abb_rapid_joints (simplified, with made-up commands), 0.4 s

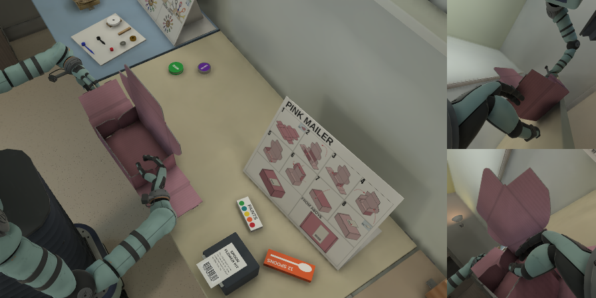R joints 20 28 -17 81 143 -64 8, 464 -100 80, -31 95 -1, 95 31 7, 16, tips 15 26 104, 18 55 105, 5 54 105. L joints 16 37 2 80 148 -92 -60, 457 253 66, 20 -71 -67, -18 65 -74, 54, tips 12 -6 105, 18 -73 105, 4 -73 105. Torso joints 248. Base. Camera 289 -826 1207, 30 47 -83, 84 -54 0
T_ROB_R: MoveAbsJ [20.0,27.7,-17.0,81.3,142.5,-63.9,8.0], v10, fine, tool0;
T_ROB_R: g_MoveTo 15.8;
T_ROB_R: Set_thumb [15.3,25.9,104.4];
T_ROB_R: Set_index [17.7,55.1,105.3];
T_ROB_R: Set_middle [5.0,53.6,104.9];
T_ROB_L: MoveAbsJ [16.4,36.6,1.5,79.8,147.8,-92.3,-60.0], v10, fine, tool0;
T_ROB_L: g_MoveTo 54.4;
T_ROB_L: Set_thumb [12.3,-5.6,105.0];
T_ROB_L: Set_index [18.2,-72.8,105.2];
T_ROB_L: Set_middle [3.6,-72.5,105.3];
Set_torso [248.0];
Set_base [0.0,0.0,0.0];

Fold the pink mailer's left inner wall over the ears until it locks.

T_ROB_R: MoveAbsJ [20.1,27.3,-17.1,79.9,143.5,-64.7,8.2], v20, fine, tool0;
T_ROB_R: g_MoveTo 18.7;
T_ROB_R: Set_thumb [12.8,24.3,104.6];
T_ROB_R: Set_index [17.6,55.1,105.3];
T_ROB_R: Set_middle [3.8,54.3,104.6];
T_ROB_L: MoveAbsJ [17.7,34.9,-0.5,87.5,143.5,-86.2,-55.5], v150, fine, tool0;
T_ROB_L: g_MoveTo 66.2;
T_ROB_L: Set_thumb [12.2,0.4,105.0];
T_ROB_L: Set_index [18.2,-78.8,105.2];
T_ROB_L: Set_middle [3.6,-78.5,105.3];
